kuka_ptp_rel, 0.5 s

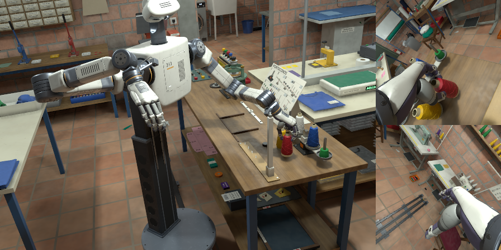R joints 65 110 -39 135 -91 79 -132, 359 -420 475, 0 -1 -100, 96 -29 0, 96, tips 15 -12 123, 21 106 124, 4 106 125, -13 107 122, -28 104 102. L joints 21 35 -32 103 11 -79 54, 563 263 122, 0 0 -100, -94 -34 0, 33, tips 16 -23 124, 24 -70 125, 7 -70 126, -10 -41 58, -21 -40 52. Torso joints 829. Base. Camera 1143 -1187 976, -57 69 -44, 80 59 -10

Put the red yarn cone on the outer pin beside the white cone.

L: PTP_REL {A1 1.70, A2 5.57, A3 3.57, A4 6.85, A5 6.78, A6 -5.76, A7 -1.49}
L: GRIP(18.0)
L: SET_index({index_x -1.0, index_y 1.1, index_z -1.0})
L: SET_ring({ring_x -0.5, ring_y -2.8, ring_z -2.6})
L: SET_little({little_x -0.4, little_y -1.0, little_z -0.8})
